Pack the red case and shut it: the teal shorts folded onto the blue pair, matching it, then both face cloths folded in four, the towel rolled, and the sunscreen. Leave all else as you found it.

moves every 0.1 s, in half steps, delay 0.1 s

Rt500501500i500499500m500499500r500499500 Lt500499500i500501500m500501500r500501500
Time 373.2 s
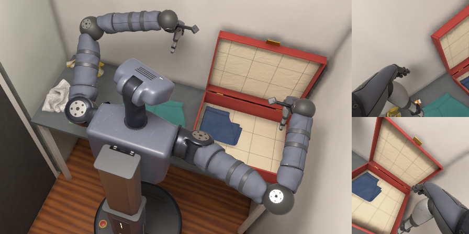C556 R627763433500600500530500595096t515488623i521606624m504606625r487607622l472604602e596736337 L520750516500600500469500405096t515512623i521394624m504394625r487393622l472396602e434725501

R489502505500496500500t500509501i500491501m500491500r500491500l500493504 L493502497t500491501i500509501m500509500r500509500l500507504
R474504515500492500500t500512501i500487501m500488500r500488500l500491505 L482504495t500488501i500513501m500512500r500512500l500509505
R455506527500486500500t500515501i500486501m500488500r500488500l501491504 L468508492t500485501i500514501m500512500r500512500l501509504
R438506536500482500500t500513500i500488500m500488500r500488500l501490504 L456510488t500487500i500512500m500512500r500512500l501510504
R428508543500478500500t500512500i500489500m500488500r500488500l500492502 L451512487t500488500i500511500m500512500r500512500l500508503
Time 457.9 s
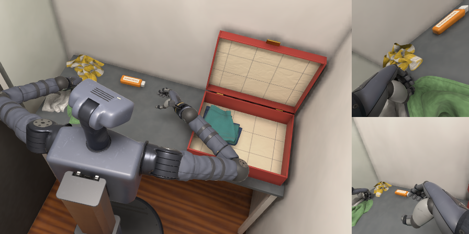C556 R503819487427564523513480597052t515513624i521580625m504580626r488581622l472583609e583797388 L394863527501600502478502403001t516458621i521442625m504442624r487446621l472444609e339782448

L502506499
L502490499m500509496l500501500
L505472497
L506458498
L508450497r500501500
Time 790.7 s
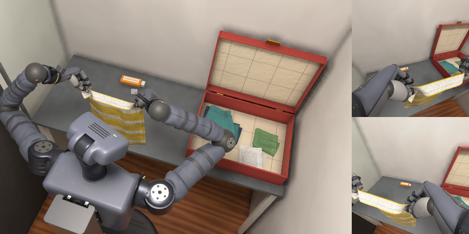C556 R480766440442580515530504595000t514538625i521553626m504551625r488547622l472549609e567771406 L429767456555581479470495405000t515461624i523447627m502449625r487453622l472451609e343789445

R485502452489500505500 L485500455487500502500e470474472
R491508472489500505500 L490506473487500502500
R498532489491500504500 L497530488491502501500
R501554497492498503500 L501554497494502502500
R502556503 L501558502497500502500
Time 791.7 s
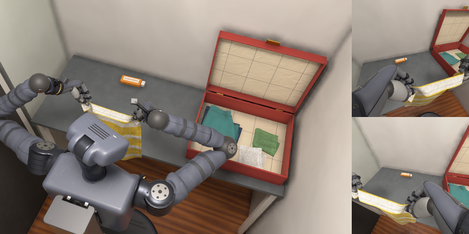C556 R480784441442581507530513594000t514537625i521552626m504551625r488547622l472549609e570782404 L429784457552581472469487406000t515461624i523447626m502449625r487453622l472451609e336794436

R517528551503500493500 L517528551508500504500
R515528545503500491500 L515528545508500504500
R514530546502500492500 L515530545506500506500
R514530546502500492500 L516530547507500507500
R515530548502498492500 L516530547507500507500
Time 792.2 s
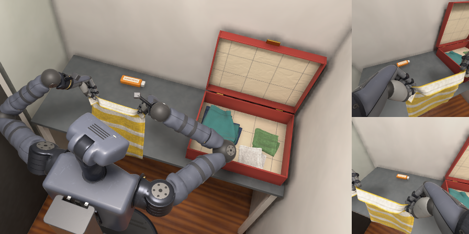C556 R484792453447584508530510595000t514537625i521552626m504551625r488547622l472549609e570787403 L433792469548584476469490405000t515461624i523447626m502449625r487453622l472451609e340799440

R514530546502498492500e492520506 L515530545506500506500e524522515
R514530543502500492500e490522507 L515530545506500506500e530530516
R513530544502500492500 L515532545507500507500e530528516
R514532546502500492500 L514532543507500507500
R514534543501500490500 L516532542506500506500
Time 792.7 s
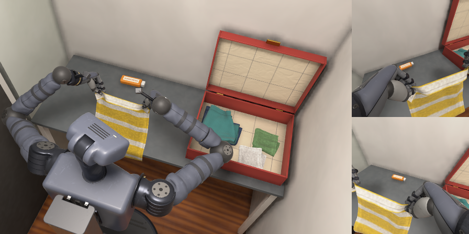C556 R488801467455589509530506595000t514537625i521552626m504551625r488547622l472549609e567792405 L438801483541589481469494405000t515461624i523447626m502449625r487453622l472451609e349806446

R513534542501500490500 L516534542506500506500
R511534543502500492500 L515536541506500508500
R511534543502500492500 L513536542506500508500
R513536542499500491500 L516536542507500507500
R513538542499502491500 L515536541506500508500
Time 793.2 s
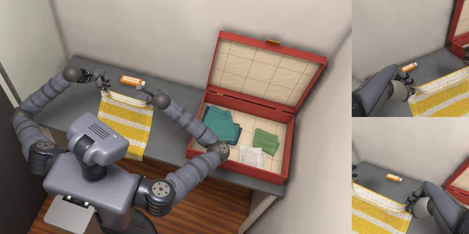C556 R492811479463592508530504595000t514537625i521552626m504551625r488547622l472549609e564795407 L442811495535593486469497405000t515461624i523447626m502449625r487453622l472451609e355809449

R510538541501500490500m501490495 L515538541504500507500
R512538540501500490500 L515538541504500507500
R512538540501500490500 L514538539506500508500
R512538540500500493500 L514538539507500507500
R512538540500500493500 L514540539507500507500
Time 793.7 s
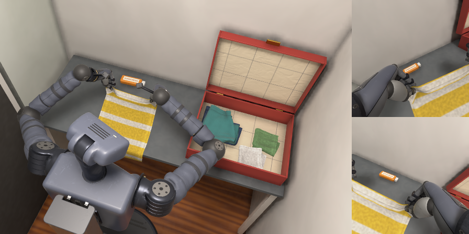C556 R496822490471595508530501595000t514537625i521552626m504551625r488547622l472549609e560798410 L445822507528595490469499405000t515461624i523447626m502449626r487453622l472451609e362812451

R512538540501500490500e484502513 L514540539504500507500
R512540540501500490500e484502513 L514538539504500507500
R512540540500502493500e481504515 L514538539506500506500
R511540538500502493500 L513540537506498506500
R511538538503500493500 L513540537506498506500
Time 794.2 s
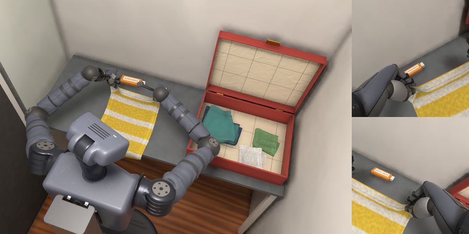C556 R499833501478597508531499595000t514537625i521552626m504551625r488547622l472549609e555799414 L449833517522597494469501405000t515461624i523447626m502449626r487453622l472451609e368815453

R513542537502500492500 L513542537506500506500
R511542538502500492500 L514542536506500506500
R511540538503500493500 L514542536506500506500
R510542537501500494500 L513542537506500506500
R510542534500500493500 L513540534505500504500
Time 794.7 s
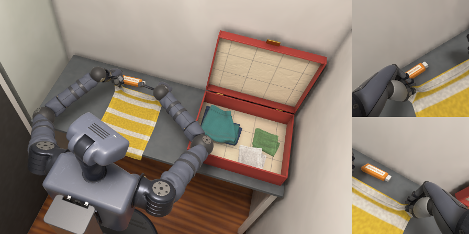C556 R502845512485598508530496595000t514538625i521552626m504551625r488547622l472549609e549803418 L452845528517599499469504405000t515461624i523447626m502449626r487453622l472451609e376818455

R509534528501500494500 L509532528505498504500
R506522520502502496500 L506524520
R504510509 L504512509501500502500
R501504502
R500500500
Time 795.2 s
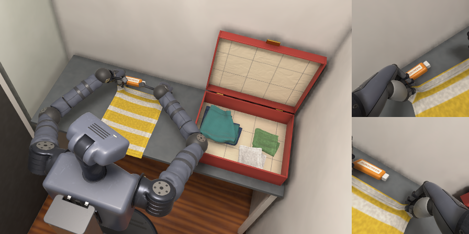C556 R504850516488599509531495595000t514538625i521553626m504551625r488547622l472549609e545804419 L454850533515599501469505405000t515461624i523447626m502449626r487453622l472451609e380818455

hold
hold
hold
R498502494505500497500 L498502494504500499500
R496504486508500494500 L496504486511500498500
R495506477513500491500 L493506478518500498500
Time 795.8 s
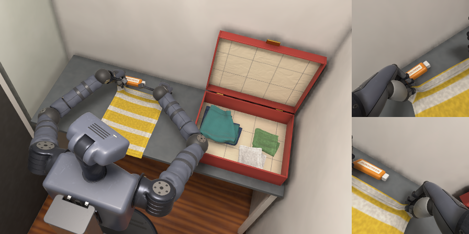C556 R504851516490599512531492595000t514538625i521553626m504551626r488547622l472549609e545804419 L453851532515599503470508405000t515461624i523447626m502449626r487453622l472451609e379819455

R492506474519500490500 L492508474521500496500
R491508472523500492500e523518477 L491508472524500493500
R491512472526500492500 L491510472526500492500e458524465
R492512474528500491500 L491512475526500492500e461524463
R492514477526500492500 L492514477525500491500
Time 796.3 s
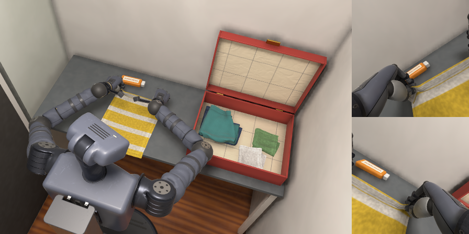C556 R502853509499594534529468590000t514538625i521553626m503552626r488547622l472549609e552811412 L451853525521594527471532410000t515460624i523446627m502449626r487453622l472451609e367827445

R493516478526500492500 L493516478527500490500
R494518480528500491500 L493518478528500491500
R494516480527500490500 L494518480526500492500
R495516482525500491500 L495516482525500491500
R493516483526500492500i497477490 L495516482527500490500
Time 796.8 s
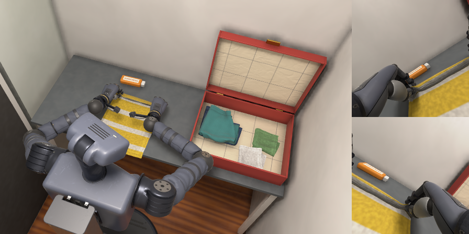C556 R500857504506583556525444579000t514538625i521553627m503552626r488547622l472549609e552821405 L450857520528582549475556421000t515460624i523446627m502449626r487453622l472451609e363837432

R495516484526500492500 L495516482526500492500
R496512486522500493500e496520486 L496512486523500495500
R498510489516500495500 L497508492516500495500
L498506497508500497500
R499502498502500499500
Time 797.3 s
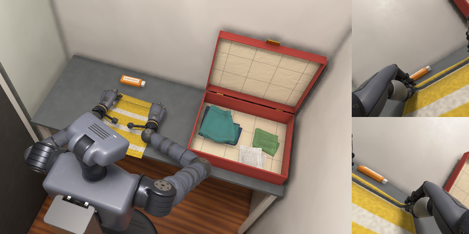C556 R499859502510572569522431569000t514539625i523552626m503552626r488547622l472549609e551827401 L449859518533571562478570432000t515460624i523446627m502448626r487453622l472451609e365846420

hold
R500500500
Rt505535483 Lt504469485
Rt504525489i497488495m501495496r499505500l499505501 L500498500t503479490i497514494m502504497r500495500l499495501
R499498498t502504497i498502499m501507499r500510500l499513501 L499498498t501498498i498499498m502493499r500488500l499487501e496496505
Rt501489500i499511500m501511500r500518500l500517501 L499496498t500512500i499489499m501487499r500486500l500480501e495496503
R501496497t501486500i499509498m500512500r501513500l501514500 L499496498t500516501i498485500m501486500r500484501l501485500e497496502
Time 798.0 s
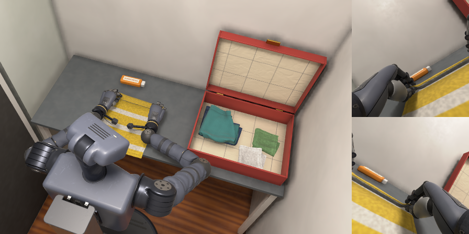C556 R499859501510571569522431569005t515538624i521557626m504559625r487557622l471561610e551827401 L449859517533571562478570432004t515461623i522442626m504442625r487443622l471439610e365845420

R501496497t501485500i499514498m500510500r500508499 L499496498500498500500t500516501i499488499m501489500r500489500l501493499e498498501
R501498497501498502500t500494500i499508500m500505500r500505500l501504499 L501498497t500507500i499496499m500496500l501497499
R499498498t500499500i500504501 L501498497t500501500
R499498498r500502500 L501498497
Rl500501500 L499498498
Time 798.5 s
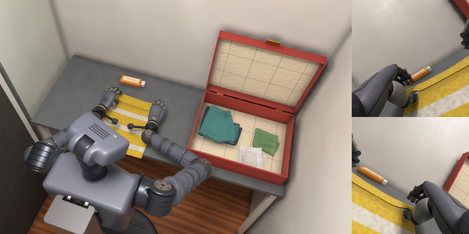C556 R499858501509571570522430568028t515526624i521568626m504568625r488568622l472569609e552826401 L449858517532571562479570432027t515475624i521432625m504432625r487432622l473430609e364845420

hold
hold
hold
R498494489497500499500t500498500i500502500m500502500r500503500l500503500 L497494492498500501500t500502500i500498500m500498500r500498500l500497500
R495488482494500502500 L495488484494502502500
R495480484488502503500 L495482484488502503500r500498500
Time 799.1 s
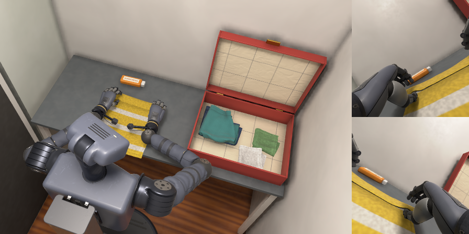C556 R498858499509572569522431569029t515525624i521569626m504569626r488569621l472571609e553826400 L448857516532572561478569431028t515475624i521431625m504432625r487431622l473429609e362844421

R497478492480502506500t500499500 L497478492480500506500
R502476503474500508500 L502476503475500509500
R506476513471500510500e509460525 L505476511471500510500
R505478516469500511500 L505478516468500509500
R504482517468500509500 L505482516469500511500
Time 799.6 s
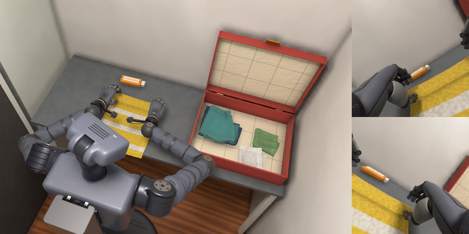C556 R498852499504586551527450582031t515524624i521570626m504570626r488571622l472573609e555818405 L448852515527586544474551418030t515476624i521430625m504431625r487430622l473427609e360833434

R504488517469500508500 L504488517469500511500
R507494517469500508500 L505494518468500509500
R508498519469500511500 L508498519468500509500
R507498522469500511500 L509498521469500511500
R507498524469500511500e483468528 L508498523471500510500
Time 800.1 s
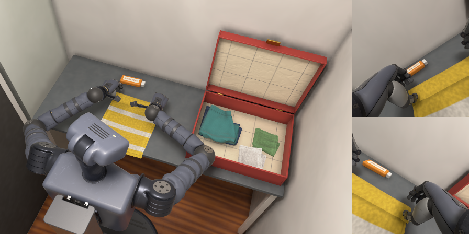C556 R500850503495597524530478593031t515524624i521570626m504570626r488571622l472573609e552811412 L449850519518597517471521407031t515476624i521430625m504431625r487430622l473427609e367824447

R507500524468500509500e480468528 L508500526469500508500
R509498525469500508500e472472530 L508500526471500510500
R510500527471500510500e468476531 L509498528471500510500
R508500523477500508500 L508498523477500508500
R504500517484500505500 L505500516483500507500
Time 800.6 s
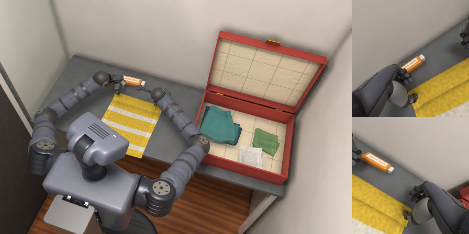C556 R501850509486599496530509595031t515524624i521570626m504570626r488571622l472573609e545803420 L451850525509599488470492405031t515476624i521430625m504431625r487430622l473427609e380817456

R500498507492500503500 L503500508
hold
L499500498500500500500
hold
Ri500499500r500499500l500499500 Li500499500r500501500l500501500
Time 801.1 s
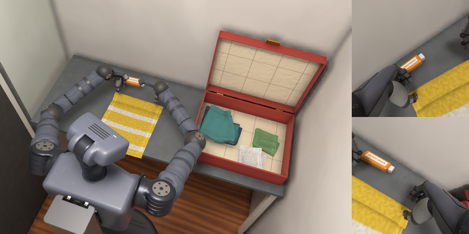C556 R502850510484598490530514594031t515524624i521570626m504570626r488571622l472573609e543802421 L452850526507598483470486406031t515476624i521430625m504431625r487430622l473427609e383816458

R502508499 L500506500t501495499i500501500m500501500
R501516497 L499514498502500499500t501500500m500500501
R499526496 L498526497t501497500i500501500m500501500e491506494
R499534496 L498532497502500499500t500502501m501500500
R499538496 L498536497
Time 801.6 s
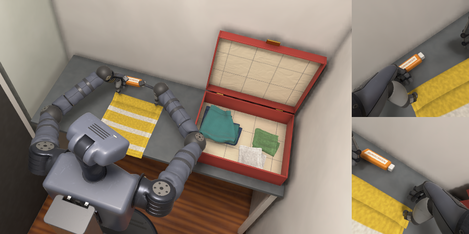C556 R502854509484598490530514594031t515524624i521569626m504570626r488570621l472572609e543805420 L451854526508598484470487406028t515474624i521431625m504431625r487430622l473428609e381817456

R499536498 L501536497
R500528500 L502530499
R500520500 L500520500m499500500
R500510500 L500510500
hold
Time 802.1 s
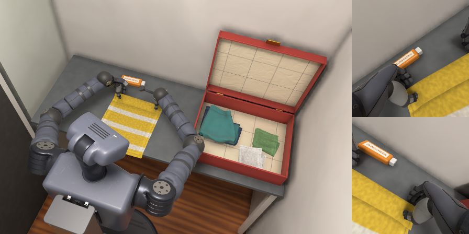C556 R502862509484598490530514594031t515524624i521569626m504570626r488570621l472572609e542808419 L451862525508598484470487406029t515475625i521431625m504431625r487430622l473428609e381820455

Rt500501500
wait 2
R500502500 L500504500
R500504500 Lt500500499
L500506500
hold
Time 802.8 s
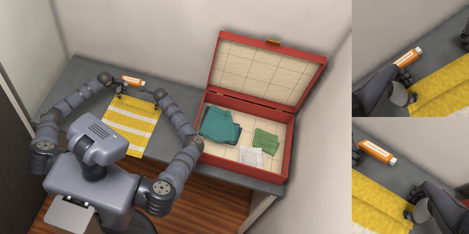C556 R502862509484598490530514594030t515524624i521569626m504570626r488570621l472572609e542808419 L451862525508598484470487406029t515476624i521431625m504431625r487430622l473428609e382820455

R500504500 L500506500
hold
R500504500 L500506500t500500501
hold
L499508498
R498504501t500499501
hold
L500508500
Rt501505500i500494500m500495500r500496500l500496500 Lt500497500i500503500m500504500r500505500l500504500
R500504500497502499500t501506500r500495500l500495500 L499508498t500495500m500505500l500505500
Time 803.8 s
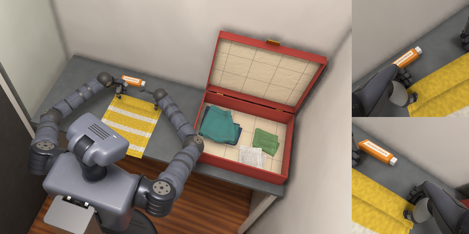C556 R501863509484598490530514594030t515525625i521569626m504570626r488570621l472572609e541809419 L451862525508598484470487406029t515475624i521431625m504431625r487430622l473428609e382820455

R499504498496502501500t500507500i500494500m500494500r500495500l500495500 L498508497498500501500i500503500m500505500r500505500l500505500
R499506498497500502500t500504499i500497499m500499499r500493500l500492500 L498508497497500502500t500495500i500503500m500504500r500504500l500505500
R499506498497500502500t501512497i500493498m500497499r500492500l500492500 L499510498494500502500t500495500i500503500
R500506500494500502500t502518494i500490497m500495498r500493500l501493500 Li500503500l500502500
R500504500494500502500t502516495i500493498 L499508498497498502500i501500500r500504500l500504500
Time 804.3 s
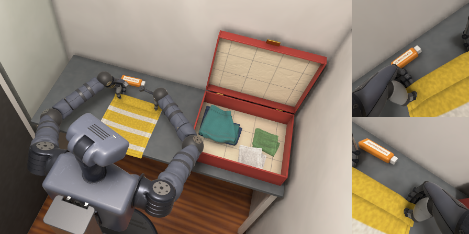C556 R501863508483598487530518594013t515533624i521559624m504563625r488559622l472561609e540808420 L451862524507598481470484406018t515470625i521436625m504438625r487438622l473436609e382820455

R499504498496500501500t501509497 L498510497497498502500t501491497i500503499m500503499r500505500l500504500
R499504498496500501500t500505499i499498500m500499500 L499510498497500502500t502485495i500506498m500505498l500504500
Rt500503500i499499500
Rt500501500m500500501r500499500 L498508501498500501500t501490497
Rt500500501i500499500r500498500l500499500 Lm501502500
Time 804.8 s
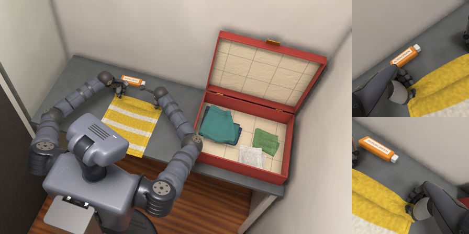C556 R501863507482597484530521593006t515538623i521558625m504561624r488557622l473558609e540808420 L451863523506598479470481406006t516462622i521441623m504441624r487443622l472441609e383820455

Rt500499500 Lt500494499i500501500m501501500
Rt500499500l500498500 Lt500495499
Rt500505498i500496499m500498499r500499500 Lt501488496i500504499m500503499r500501500l500501500
Rt501516494i500490497m500495498 Lt502478491i499511497m500507498
Rt503526488i499485494m500492497 Lt503475488i499512496m500508497
Rt503527487 Lt503476489i499512496m500508497r500501500l500501500
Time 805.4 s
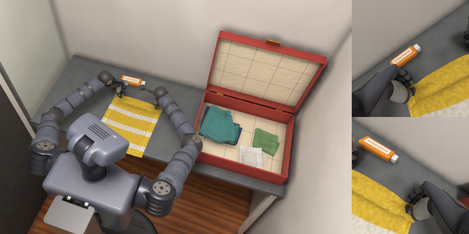C556 R501863507482597484530521593002t516540623i521556625m504557624r488554622l473556609e540808420 L451863523506597478470481406001t516459622i520442624m504443624r487444622l472442609e383820456

Ri499485494m500494498r500499500 Lt503476488i500513495m500508497r500502500l500502500
Rt503526488i500484494l500499500
Rm501494498r500498500 Lt503476488i500514495m501508497r500502500l500502500
Rt503526487i499483493l500498500 Lm501508497r500502500
Rt503526487i498482492m501493497r500498500l500498500 Lt502475488m501509497
Rm500493497 L500508500l500501500
Li498515494m500509496r500501500
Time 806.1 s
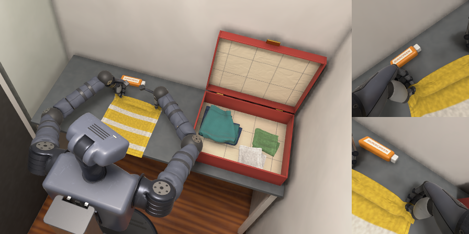C556 R501863507482597484530521593000t516541623i522557625m505556624r487552622l473554609e540808420 L451863524506598479470481406000t517458622i522443624m505444625r487447622l472445609e383820456

Ri497482493 Lt502474487r500502500l500502500
Lm500509496
Rt503527487
Ri500481492r500499500
Rm500493497l500499500
R502502499502500499500 L497506499500500500500
R501496497506500498500 L496500498503500498500
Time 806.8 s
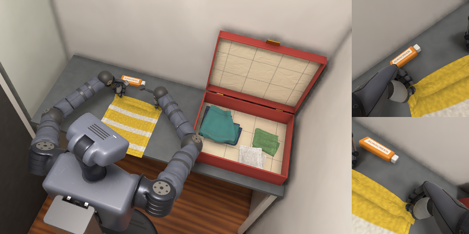C556 R501863507482597484530521593000t515541623i520557626m504556624r487551622l472553609e540808420 L451863523506598479470481406000t516458622i520442624m504445625r487448622l472447609e383820455

R499490496509500496500t504528486m501492497 L496492493508500497500
R498484494516500495500 L494486492512500497500
R499480491520500494500i500480492r500499500 L495482489518500495500
R497482488523500492500 L494482487523500492500
R496484483526500492500l500499500 L495484484525500491500
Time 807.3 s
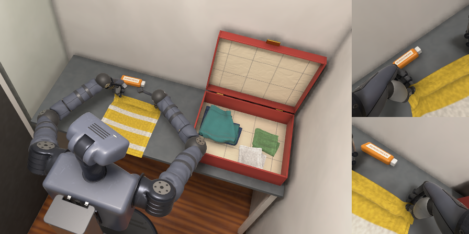C556 R501860506486599495531509595000t515542623i521557626m504556625r487551622l472552609e545809417 L450860522509599488470491405000t516458622i520442625m504445625r487449622l472447609e377821453

R495488482526498492500 L495486484525500491500
R495492482523498492500 L493490483526500492500
R493494483523500492500m501492496 L493492483524500493500i500516494
R495494482526500492500e517514479 L494494480523500492500
R494496480526500492500e517514479 L492496481525500491500
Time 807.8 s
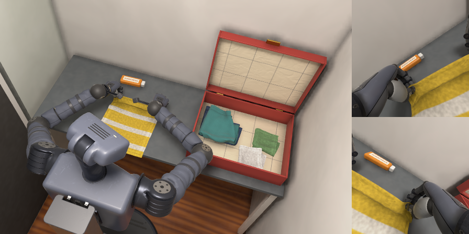C556 R499856502494598521530481594000t516542623i523556626m504556625r487550622l472551609e552813410 L449856518517598514470519406000t516457622i520442625m504444625r487449622l472447609e365826444

R493498478524500493500 L494498480525500491500
R493500478523500492500 L494500480526500492500
R494504480525500491500i496480491 L494504480526500492500i500517493m501510495
R494508480526500492500 L493506478525500491500
R494508480526500492500 L493508478525500491500e481524457
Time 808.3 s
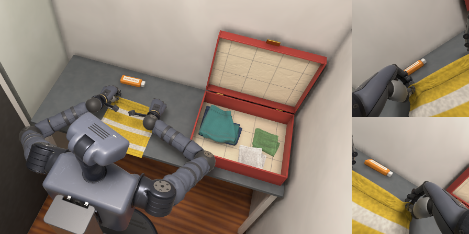C556 R498856497502590544527457586000t516543623i524557626m504556625r487550622l472551609e554820404 L448856514525590537472543414000t516457622i520442625m505444625r487449622l472447609e358833433

R494508480526500492500m500491496 L494510480526500492500e486526454
R494512480525500491500 L494512480524500493500
R493514478525500491500 L493516478523500492500
R494516480522500493500r500499500e496522483 L494516480523500492500
R495514484518500495500 L495514484518500495500
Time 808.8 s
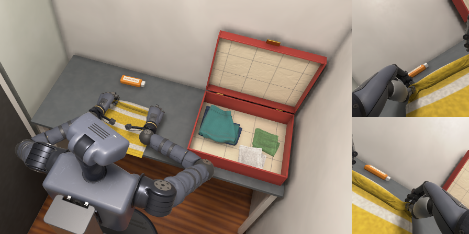C556 R496858492508577564523436573000t516543623i524557626m504556625r487550622l472551609e554827398 L446858508531577556476564427000t516457622i520442625m505444625r487449622l472447609e357842419

R496510491512500497500 L496510491511500498500
hold
L498502501502498499500
hold
L500502500500500500500
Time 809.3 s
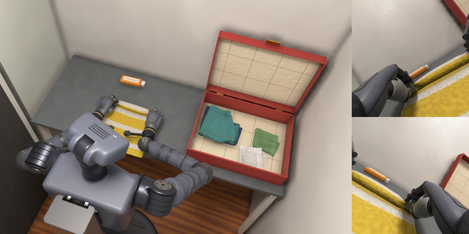C556 R496859491509571569522431568000t516543623i524557626m504556625r487549622l472551609e553829397 L445859507532572562478569431000t517457622i520442625m505444625r487449622l472447609e358844414

hold
hold
R500498500t503525488i496481492m501492496r500501500l500501500 L500498500t502477489i500516494m500509496
R499498498t501512495i497491496m500498498r500507500l499506501 L500496500t501490496i500508497m499502498r500494500l500494500
R501498497t500493501i498504499m500507500r500517501l499514501 L499496498t499508501i500497499m499493499r500489500l500488500
R501496497t499483502i498511500m500510500r500513500l500516500 L501496497t498517502i499491500m499489499r500486500l500487500
